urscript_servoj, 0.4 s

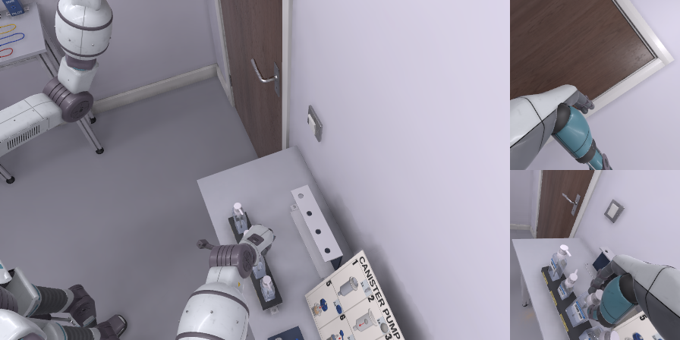R joints 99 81 -103 118 62 -46 37, 591 -403 173, -2 1 -100, 98 19 -1, 18, tips 20 38 153, 35 77 155, 9 75 154. L joints 76 13 -11 95 46 -66 86, 822 49 769, 30 -96 0, -96 -30 -2, 119, tips 21 14 152, 30 -130 154, 6 -130 154. Torso joints 555. Camera 312 -803 1458, 31 41 -86, 75 -66 -5
servoj([1.7246, 1.4195, -1.8053, 2.0569, 1.0842, -0.7993, 0.6471]) # right
rq_move(217) # right
set_thumb([0.020, 0.038, 0.153]) # right
set_index([0.035, 0.077, 0.155]) # right
set_middle([0.009, 0.075, 0.154]) # right
servoj([1.3339, 0.2188, -0.1898, 1.6593, 0.8030, -1.1493, 1.5076]) # left
rq_move(0) # left
set_thumb([0.021, 0.014, 0.152]) # left
set_index([0.030, -0.130, 0.154]) # left
set_middle([0.006, -0.130, 0.154]) # left
set_torso([0.555])

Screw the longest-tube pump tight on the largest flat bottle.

servoj([1.6951, 1.3322, -1.7871, 2.1447, 0.7710, -1.2081, 1.4322]) # right
rq_move(249) # right
set_thumb([0.025, 0.052, 0.149]) # right
set_index([0.032, 0.067, 0.151]) # right
set_middle([0.008, 0.070, 0.152]) # right
servoj([1.3313, 0.2191, -0.1898, 1.6576, 0.8035, -1.1478, 1.5062]) # left
set_thumb([0.021, 0.013, 0.152]) # left
